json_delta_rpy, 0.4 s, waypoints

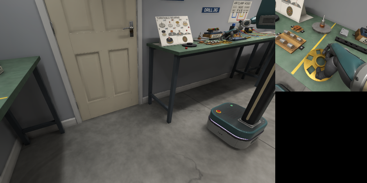R 460 -213 866, -7 41 -91, 98 18 0, 36, tips 15 12 112, 15 82 113, 6 43 74, -10 40 66, -21 39 59. Base. Camera -437 1315 1100, 78 -38 -50, -45 -89 -2

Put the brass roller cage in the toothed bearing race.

{"arm": {"position": {"x": -0.8, "y": -0.2, "z": -10.1}, "grip": 0.38, "thumb": {"thumb_x": -0.1, "thumb_y": -0.4, "thumb_z": 0.0}, "index": {"index_x": 0.2, "index_y": 0.3, "index_z": -0.2}, "middle": {"middle_x": 0.0, "middle_y": 0.3, "middle_z": 0.3}, "ring": {"ring_x": 0.0, "ring_y": 0.0, "ring_z": 0.2}, "little": {"little_x": 0.3, "little_y": 0.0, "little_z": 0.0}}}
